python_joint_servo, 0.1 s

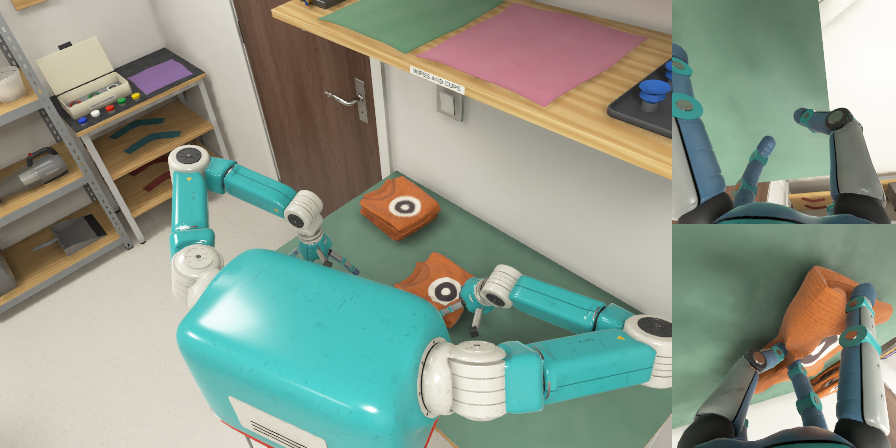R joints 56 63 -73 126 54 -48 28, 413 -148 831, 32 46 -83, 48 67 56, 0, tips 0 -4 125, 81 0 120, 0 8 128, -81 0 120. L joints 84 63 -84 136 -98 77 -82, 331 199 897, 7 1 -100, -99 -12 -7, 30, tips 0 22 123, 96 0 109, 0 -22 124, -96 0 108. Torso joints 412. Base. Camera -388 -381 1895, 60 42 -68, 46 -88 -14
right.servo_j([0.979, 1.097, -1.270, 2.191, 0.937, -0.837, 0.487])
right.gripper.move(0.000)
right.move_thumb(0.000, -0.004, 0.125)
right.move_index(0.081, 0.000, 0.120)
right.move_middle(0.000, 0.008, 0.128)
right.move_ring(-0.081, 0.000, 0.120)
left.servo_j([1.464, 1.099, -1.463, 2.369, -1.709, 1.352, -1.432])
left.gripper.move(0.030)
left.move_thumb(0.000, 0.022, 0.123)
left.move_index(0.096, 0.000, 0.109)
left.move_middle(0.000, -0.022, 0.124)
left.move_ring(-0.096, 0.000, 0.108)
torso.move(0.412)
base.move(0.000, 0.000, 0.000)

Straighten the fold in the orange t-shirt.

right.servo_j([1.010, 1.098, -1.261, 2.199, 0.975, -0.866, 0.488])
right.move_thumb(0.000, 0.020, 0.107)
right.move_index(0.085, 0.000, 0.117)
right.move_middle(0.000, -0.030, 0.099)
right.move_ring(-0.086, 0.000, 0.117)
left.move_index(0.095, 0.000, 0.109)
left.move_middle(0.000, -0.022, 0.123)
